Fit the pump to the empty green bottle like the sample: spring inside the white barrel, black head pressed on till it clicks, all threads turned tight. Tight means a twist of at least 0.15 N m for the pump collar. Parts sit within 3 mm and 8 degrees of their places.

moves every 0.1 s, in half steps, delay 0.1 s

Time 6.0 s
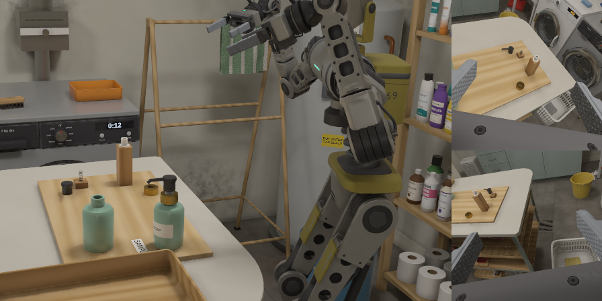C519 R502582777425536444441503580110e571629813 L512564609416547527528495596110e581600566

hold
B502500504
B506500514
B512500527
L499502498 B517501540
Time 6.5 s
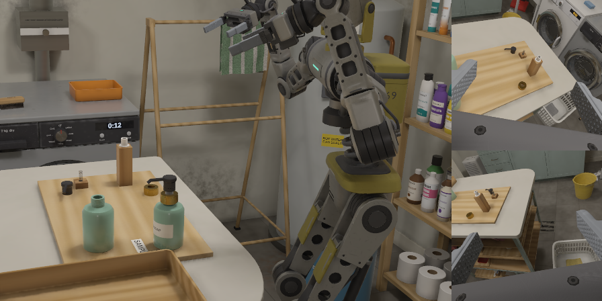C519 R499582774427536442438503579110e567629812 L514563607415547525525495597110e582600566

R497500497 B522501552
B526501561
L499500498 B529502568
B531502572
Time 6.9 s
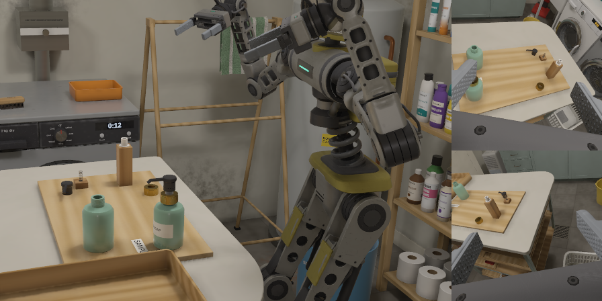C519 R477582755438536430426503567110e541629805 L520564592412547510509495599110e593601564

R499500498 L501500497 B531502573
B530502571
B529502567
B526502561
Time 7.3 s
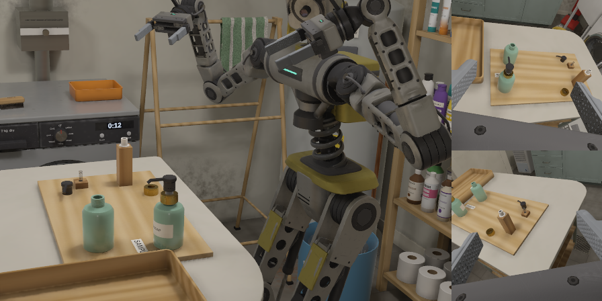C519 R453582724455536418413503549110e505629788 L531564575412547491487495599110e609601563

B522501552
B517501541
B512500529
R501500504 L498500501 B506500515
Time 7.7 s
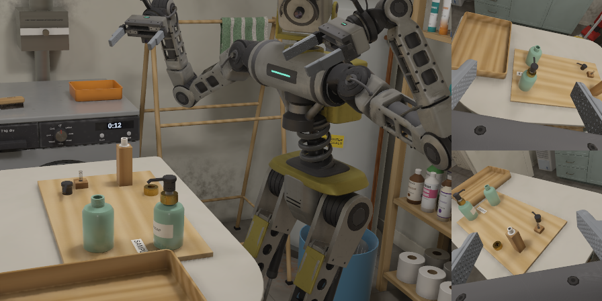C519 R442582700467536413407503536110e481629769 L541564565415547478472495596110e620601565

L496500501
hold
hold
R500500500 L500500500
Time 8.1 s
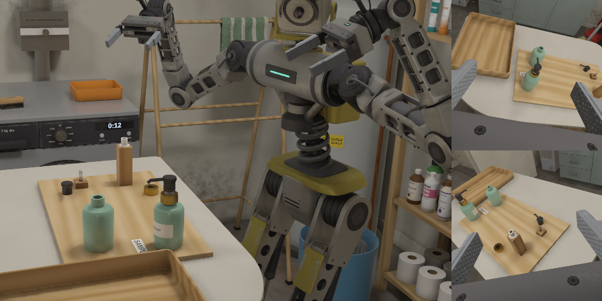C519 R441582699469536412406503534110e478629766 L541564564415547476471495596110e622600566

hold
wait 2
Le487508494
Le478508491
R499500498500500500460 L497500499500500500460e478510491
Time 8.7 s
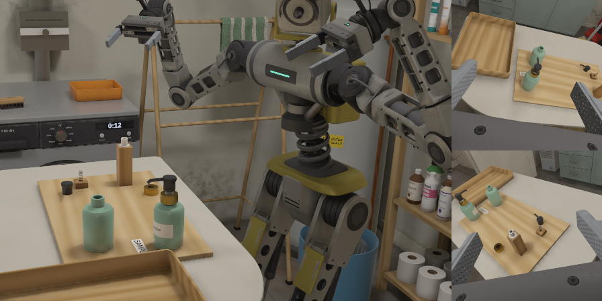C519 R441582699469536412406503534110e478629766 L541564564415547476471495596110e621601566

R497500491500500500460 L491510493501500497460e492508496
R492502479502498499460 L482520485501500496460e503504501
R483504459504496499470 L463538473501502491473e505502502
R474506439506494498500 L442554464502504489500
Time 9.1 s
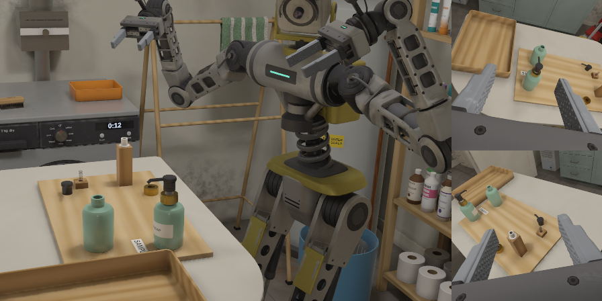C519 R440582696469536412406503534068e477628767 L539566562416548477471495595068e619602565

R468510424508494499500 L429564462502504487500
R469512420508492499500 L425566464502502487500e484484491
R471514427508492499500 L430558472502502489500e458500483
R473516437506494498500e480426509 L436548481502502489500
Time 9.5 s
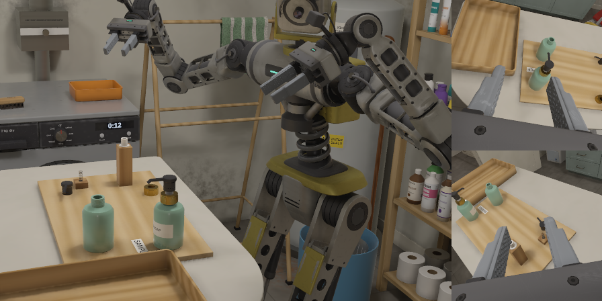C519 R434584681475542413404502529041e472616769 L525579554421557479473497596050e618600564

R476516445506494498500e471456485 L439544484500502489500
R472524440508492499500e453506442 L429550487502504489500
R470532428510490498500e446528415 L417558490502504487500
R472544423512488498500 L410560492502502487500
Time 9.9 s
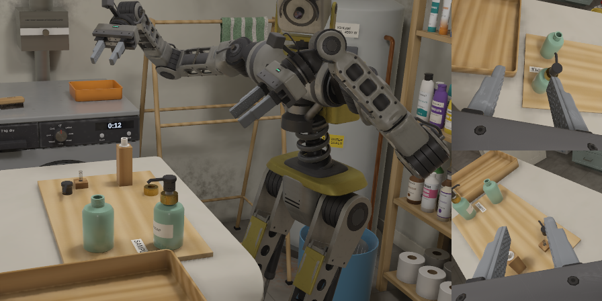C519 R428589668480547414403502524041e464608765 L510590551426564482475497597050e603605560

R475554432515488499500 L412558498502502487500
R479564444515488499500 L410554505502504487500
R480574452513488500500 L409554508502504487500
R484582461513488500500 L409552512502502489500
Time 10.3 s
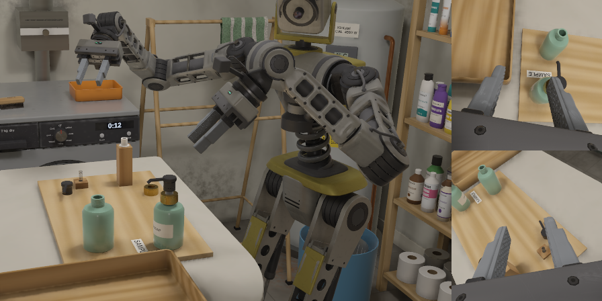C519 R422600652489557418401501515041e456613748 L490603550433572485477499597050e583609560

R488586468513488500500 L408550516502502489500
R491588476511490500500 L408548521502502489500
R493590481511492500500 L406546523502502489500
R496588489511492500500 L408544527500502489500
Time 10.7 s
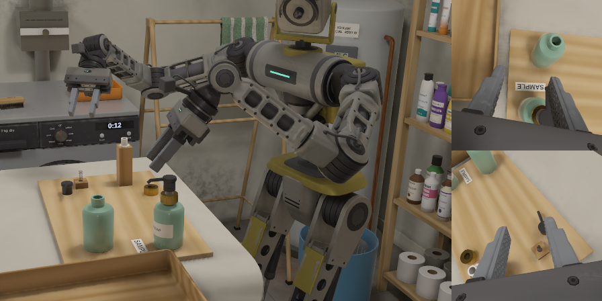C519 R419619645496564423400500506041e456618741 L470614554440579488479499598050e564609564

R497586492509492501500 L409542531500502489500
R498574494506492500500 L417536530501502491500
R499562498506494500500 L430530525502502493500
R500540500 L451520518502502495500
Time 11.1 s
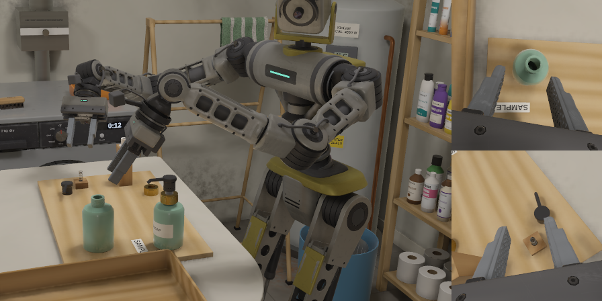C519 R419638643501569428400500499041e457623738 L450624560447584489481500598050e545606573

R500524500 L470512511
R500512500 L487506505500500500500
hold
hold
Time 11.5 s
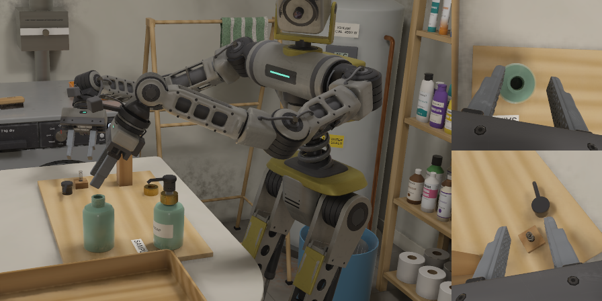C519 R419644643501570429400500498041e458625738 L443627563450586491482500598050e538603578

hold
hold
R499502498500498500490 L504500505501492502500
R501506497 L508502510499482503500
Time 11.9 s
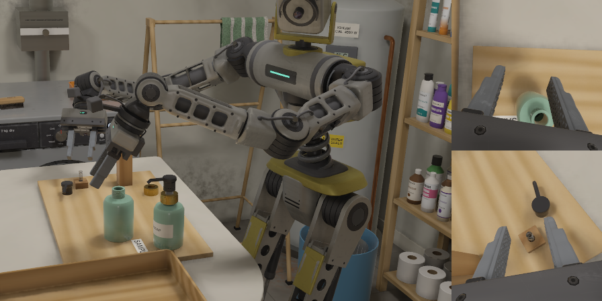C519 R419644643501570429400500498041e458625738 L443627563449586491482500598050e538603578

R502512495 L516506515498466505500
R502516493 L525508523498450507500
R502518493 L532510529496442508500
R501518496 L532512531495440508500
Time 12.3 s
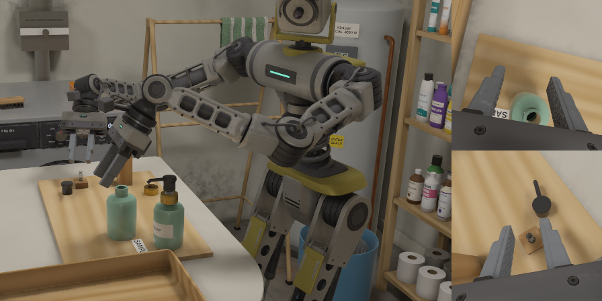C519 R419647641502570429400500497031e459626738 L446628566450584477458500591050e541608577

R499518496 L526512525495444508500
R499518498 L516514515496450506500e485494512
R502516499 L508522505497466503500e490480502
R500514500 L504530501498482501500e499484496
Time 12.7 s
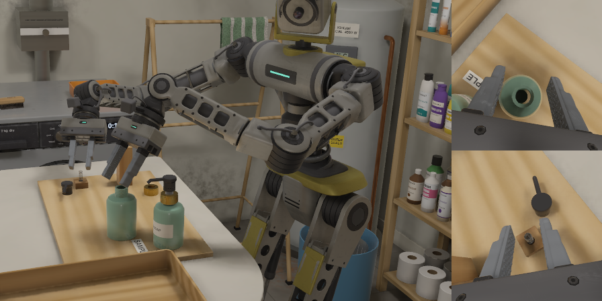C519 R419651641502570429400500497031e459627737 L452631572460579454425500566050e540610579

R500510500 L502530499e503496497
R500506500 L500522500e503498497
L500512500
hold
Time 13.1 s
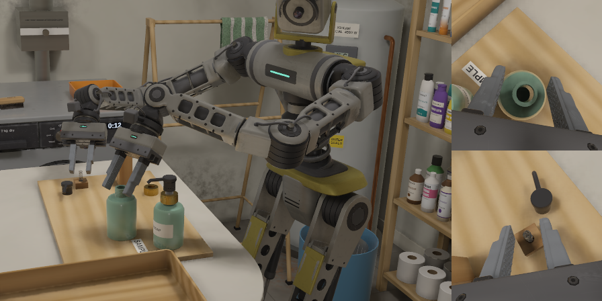C519 R419653641502570429400500497031e460628737 L452637572463579450420500560050e540608578

hold
L502500506
L505500509
L508500510
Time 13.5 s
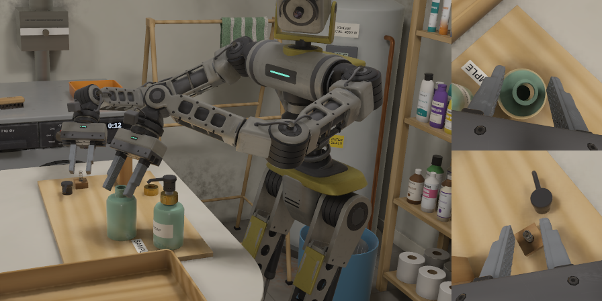C519 R419653641502570429400500497031e460628737 L453637572463579451420500560050e540608578

L505500509
hold
hold
hold
R500500500500500500477 L500500500500500500471
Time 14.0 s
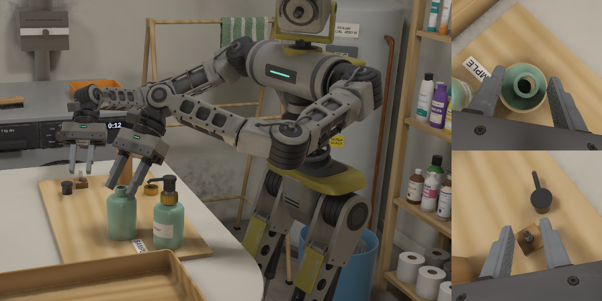C519 R419653641502570429400500497031e460628737 L454637574463579451420500560050e541609578

hold
hold
hold
R500496500500502500500 L500496500500502500500
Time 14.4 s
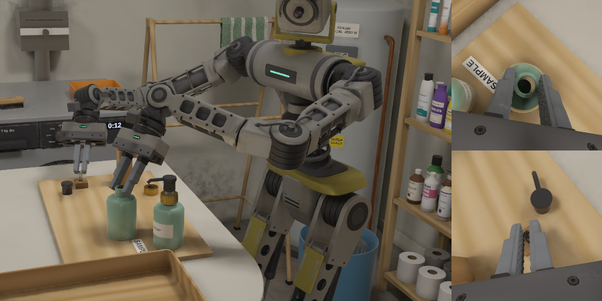C519 R419653641502570429400500497009e460628737 L454637574463579451420500560027e541609578

R500488500500504500497 L500486500500508500491
R500474500500506500500 L499464503500518500490
R500458500500510500500 L499442503500526500500
R502442499500514500500 L499432504501532502500
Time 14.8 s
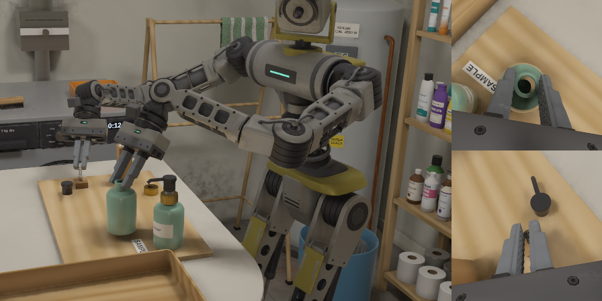C519 R419649641499570429400500501008e459627738 L453632574459579455426500567027e542607576

R504432501500518500500e492484503 L499436509501536502500
R511430500500520500500 L497448514498538501500
R521432499500520500500 L496460518498536501500
R531436497500522500500 L497474522500536500500
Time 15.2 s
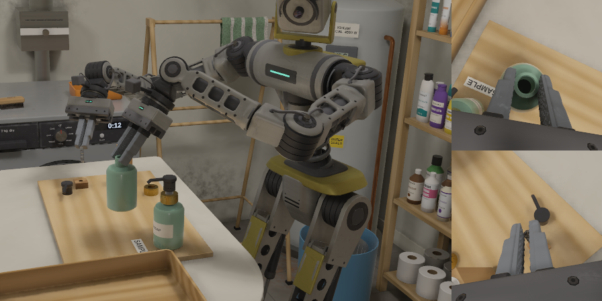C519 R421634641489570430401500515008e458623739 L453620576448579467447500585027e545602572

R544446497500524500500 L498488524500536500500
R556460497500524500500 L496504531500536500500
R563472496500524500500 L495520540500536500500
R566482495499522498500 L496530546500536500500
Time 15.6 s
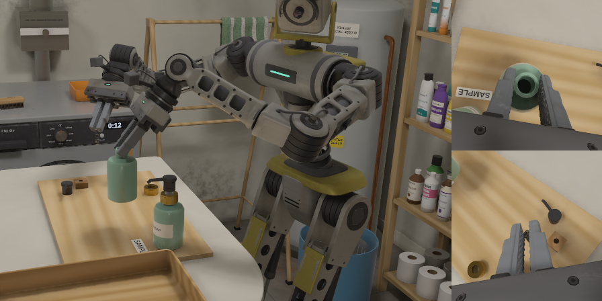C519 R431624640476570433405499532008e456620739 L452619583441579483472500596027e548602571

R570488494499520498500 L498536552500538500500
R568492494500518500500 L497542556500538500500
R564492496500516500500 L497548561500536500500
R554494497499512498500 L495546557501534502500
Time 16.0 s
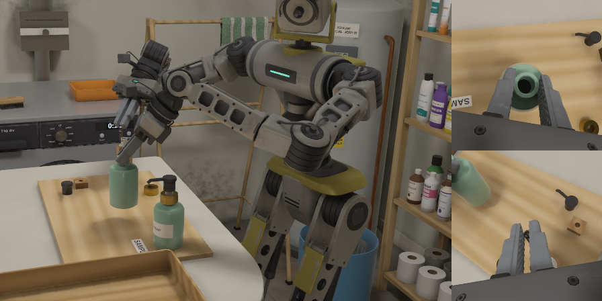C519 R446621639467570437411499546008e456621735 L451627594439579500501500600027e549607571

R542496498499510498500 L498538541500530500500
R531498497502508499500 L500530523500520500500
R521498499502506499500 L500524511500510500500
R510498498 L499518504
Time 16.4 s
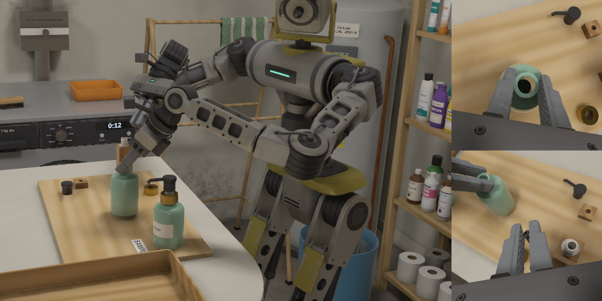C519 R455620638462570440415500553008e455622728 L451636602439579512520500598027e549612572

R504500499
hold
R500500500
L500502500502500499500
hold
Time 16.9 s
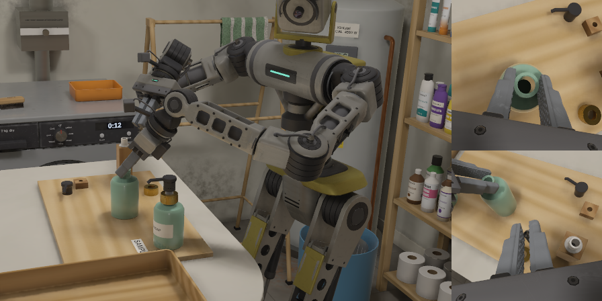C519 R456620638462570440415500553008e455622727 L451637603440579512520501598027e549613573

hold
R490500508
R481500518
R469500531
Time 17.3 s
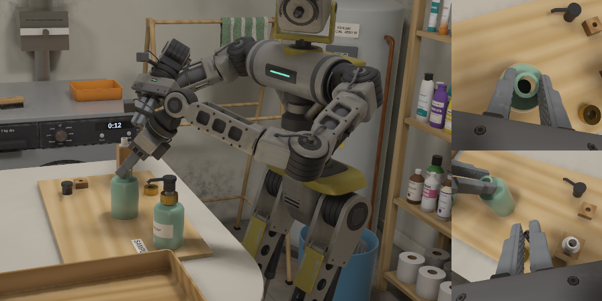C519 R454620639462570440415500553008e455622728 L451637603440579512520500598027e550613572

R459500538
R461502538
R468504529
R483506517
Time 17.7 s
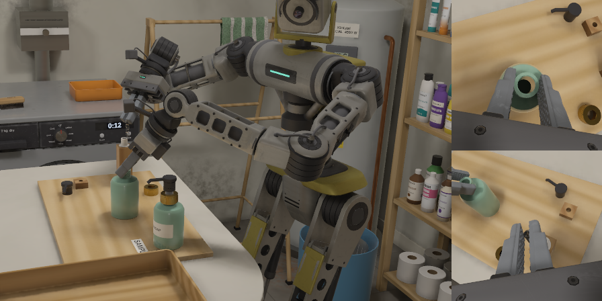C519 R446620647462570440415500553008e456620739 L451637603440579512520500598027e550613572

R492508507
R498506501
hold
hold
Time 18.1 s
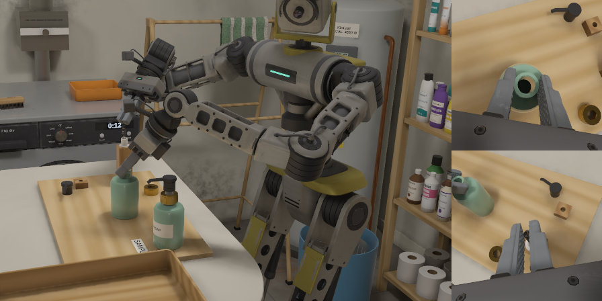C519 R445621648462570440415500553008e457620743 L451637603440579512520500598027e550613572

hold
R500502500
R500506500
R500510500
R498512501
R498512501
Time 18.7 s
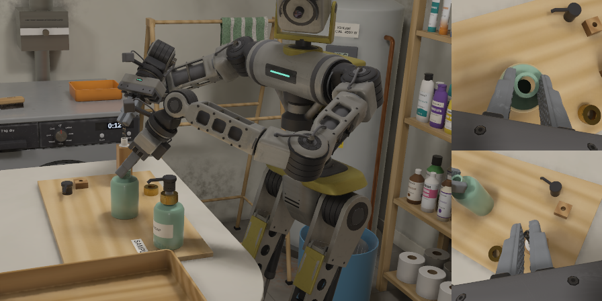C519 R445622648462570440415500553008e458620743 L451637603440579512520500598027e550613572

R500512500
R500512500
R500512500
R500510500
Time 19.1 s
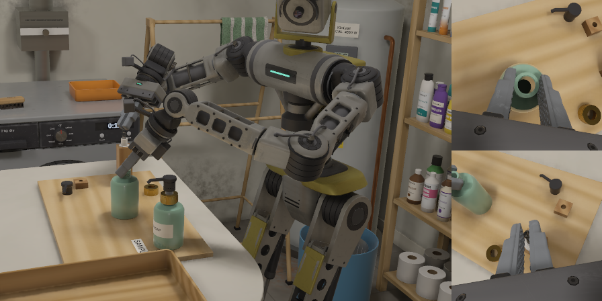C519 R445625648462570440415500553008e459621744 L451637603440579512520500598027e550613572

R500510500
R500512500
R500512500
R500512500
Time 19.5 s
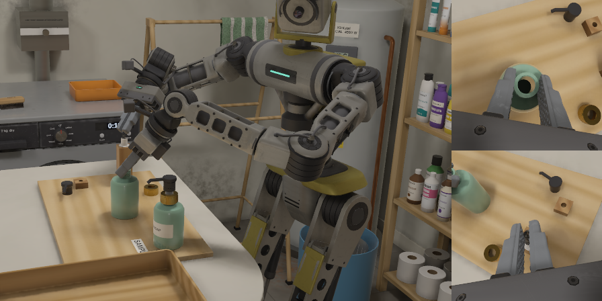C519 R445627648462570440415500553008e459622745 L451637603440579512520500598027e550613572

R500510500
R500508500
hold
hold
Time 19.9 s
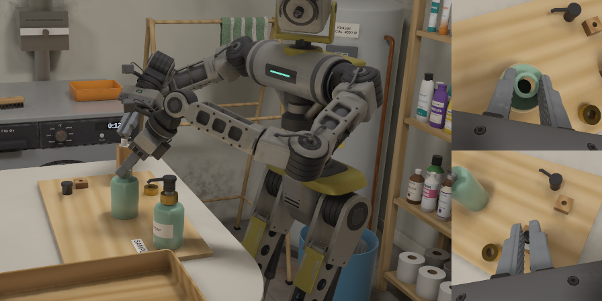C519 R445630648462570440415500553008e460623746 L451637603440579512520500598027e550613572

hold
L500498500500500500500
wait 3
R500500500500500500522 L500500500500500500540
L500500500500500500540
L500500500500500500540
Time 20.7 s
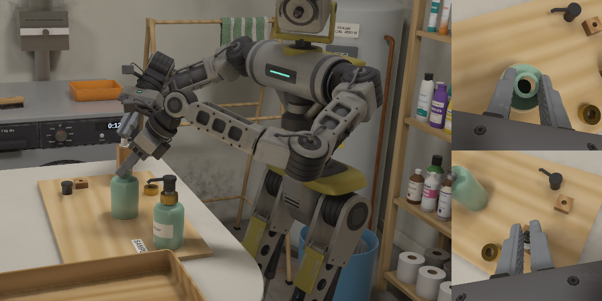C519 R445630648462570440415500553023e460623746 L451637603440579512520500598039e550613572

L500500500500500500519
hold
hold
L498504501501500502500
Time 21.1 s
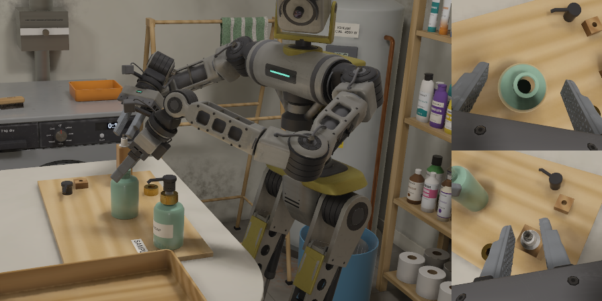C519 R445630648462570440415500553030e460623746 L451637603440579512520500598085e550613572

R500502500 L496510501502500510500
R500504500 L494520502506500521500
R500508500 L492532501509500535500
R500510500 L488540502509500543500
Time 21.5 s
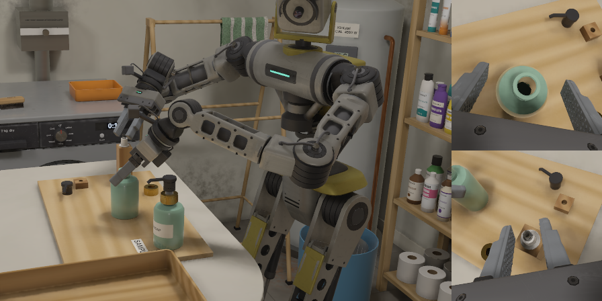C519 R445630648462570440415500553030e460623746 L450640603431571515520500598085e553616572

R500512500 L486542503510500550500
R500512500 L488540502510500550500
R500510500 L492534503509500543500
R501508502 L496526501506500534500
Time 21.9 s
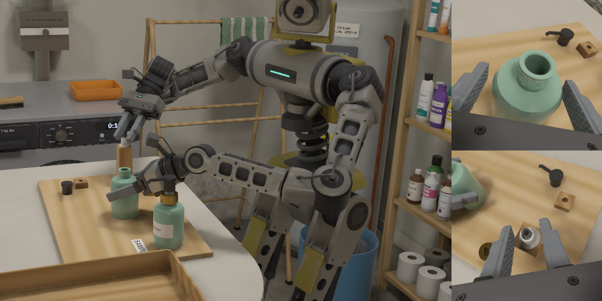C519 R445633648462570440415500553030e461624747 L447649603411541519520500598085e565631575

L496516501504500524500
R500502500 L496508501503500514500
L498504501
L500502500501500502500
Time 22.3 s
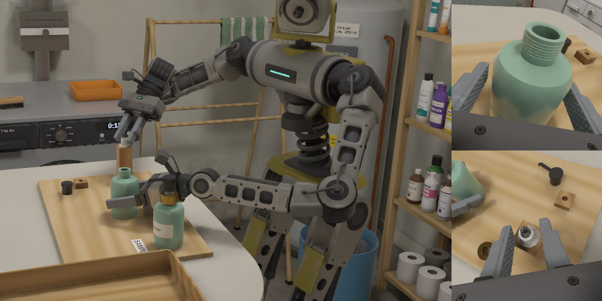C519 R445634649462570440415500553030e462624748 L446652604406526520520500598085e569638578

hold
hold
hold
R500500500500500500480 L499500498500500500472
hold
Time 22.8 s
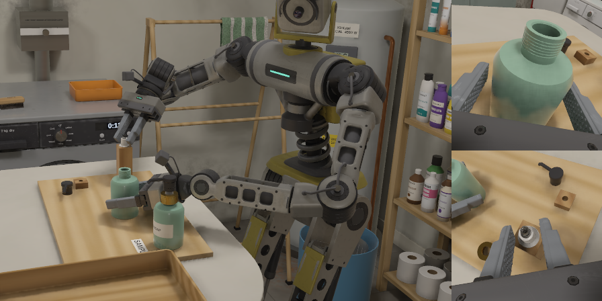C519 R445634649462570440415500553030e462624748 L447653604405526520520500598085e569638579

L500500500
hold
R500494500500500500493
R500482500500498500500 L500500500500500500491
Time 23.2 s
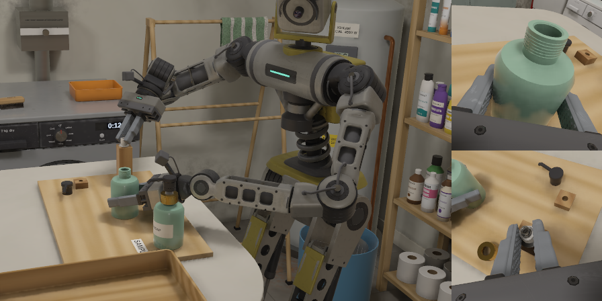C519 R445634649462570440415500553015e462624748 L446653604405526520520500598063e569638579

R500464500500494500500 L500500500500500500490
R500444500500490500500 L500500500500500500490
R500428500500488500500
R502424499500488500500
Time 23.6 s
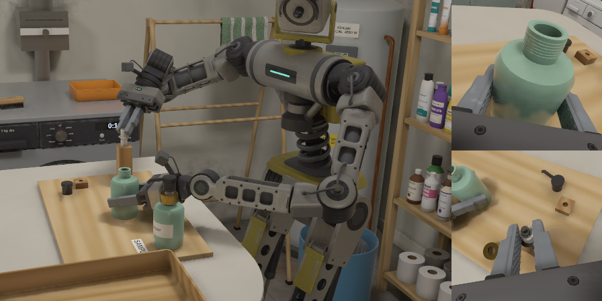C519 R445626649465570438413500550015e459621746 L446653604405526520520500598063e569638579

R502424499500488500500
R500424500500486500500
R502430489500486500500
R509442465500484500500
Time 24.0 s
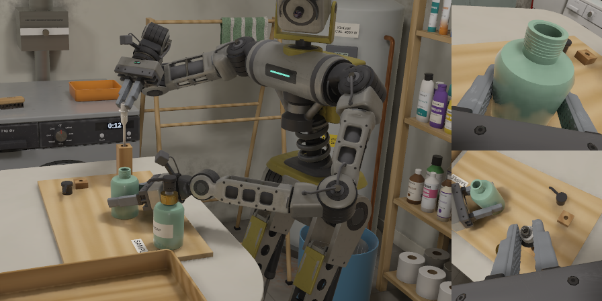C519 R445609649471570435409500541015e455614741 L446653604405526520520500598063e569638579

R514460439500482500500
R517482419500484500500
R520496414498486501500
R519500423498488501500
